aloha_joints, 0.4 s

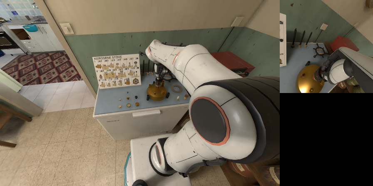R joints 0 -7 116 -53 60 53, 558 -87 229, -1 0 -100, 64 -77 0, 2, tips 21 54 176, 34 76 177, 9 78 178, -15 61 79, -31 59 72. Torso joints 495. Base. Head -8 50. Camera 17 145 708, 64 -9 -77, -14 -99 0
[-0.005, -0.117, 2.029, -0.918, 1.049, 0.920, 0.01, 0.021, 0.054, 0.176, 0.034, 0.076, 0.177, 0.009, 0.078, 0.178, -0.015, 0.061, 0.079, -0.031, 0.059, 0.072, 0.495, 0.000, 0.000, 0.000, -0.141, 0.872]

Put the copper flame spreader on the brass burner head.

[-0.008, -0.115, 2.030, -0.919, 1.048, 0.925, 0.00, 0.020, 0.059, 0.174, 0.033, 0.074, 0.177, 0.009, 0.073, 0.175, -0.015, 0.062, 0.079, -0.031, 0.059, 0.072, 0.495, 0.000, 0.000, 0.000, -0.141, 0.872]
